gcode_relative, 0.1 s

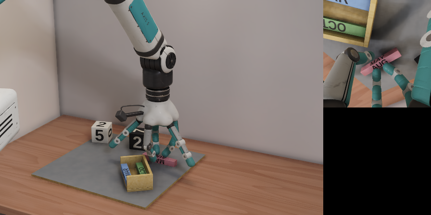R 601 -296 36, 0 0 -100, 92 -39 0, 25, tips 0 -21 147, 113 -37 129, 12 16 146, -13 16 146, -113 -37 129. Base. Camera -652 -427 618, 94 9 -34, 10 -100 1

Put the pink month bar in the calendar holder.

G91 G1 X3.0 Y-1.1 Z-0.9 A0.0 B0.0 C0.0 S25.9
